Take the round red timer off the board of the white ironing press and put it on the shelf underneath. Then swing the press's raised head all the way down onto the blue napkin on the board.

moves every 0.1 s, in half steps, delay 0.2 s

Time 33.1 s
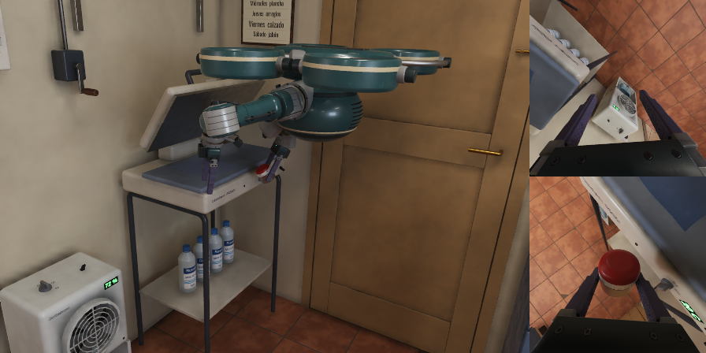C519 R506642651459590489473500596061e572584694 L458624575486598510530514406080e475556515

R500502502 L500502500
R500508502e498508502 L500510500e500508500
R500518500e496518501 L500520500e500520500
R500530500e496532501 L500530500e500532500
R500540500e498542500 L500540500e500542500
R500550500e500550500 L500550500e500550500
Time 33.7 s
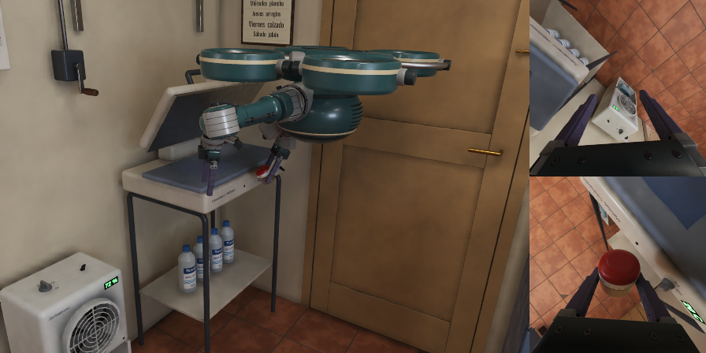C519 R506644651459591489474500596061e572585694 L458625575486598511530514406080e475557515

R500556500e500554498 L500560500e500554500
R500562500e501556496 L500564500e500554502
R500558500e500554498 L500558500e500552500
R500552500e500552498 L500554500e500552500
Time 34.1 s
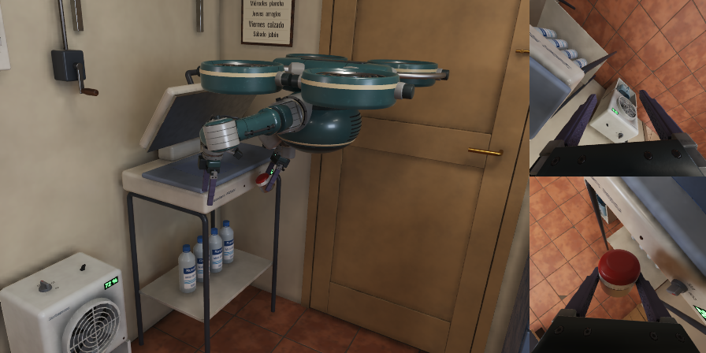C519 R506654651459590489474500596061e572594694 L458635575486598510530514406080e475566515

R500548500e500550500 L500550500e500550500
R500548500e500550500 L500550500e500550500
R500548502e500550500 L500548500e500550500
R500550502e498550500 L500550500e500552500
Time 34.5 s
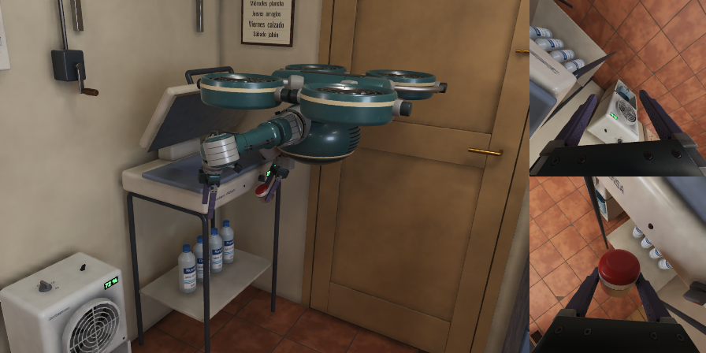C519 R506666651459590489474500596061e572607694 L458647575486598510530514406080e475579515

R500550502e498550500 L500550500e500552500
R500548500e498550500 L500548500e500550500
R500550500e500552498 L500550500e500550500
R500548500e500550498 L500550500e500550500
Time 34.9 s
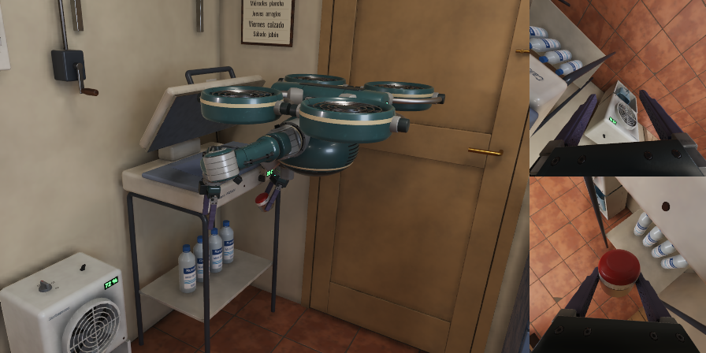C519 R506675651459590489474500596061e572614694 L458656575486598510530514406080e475586515

R500546500e498548500 L500548500e500548500
R500548500e498548500 L500550500e500550500
R500550500e498550500 L498550500e500552500
R500552500e500552498 L500552500e500552500
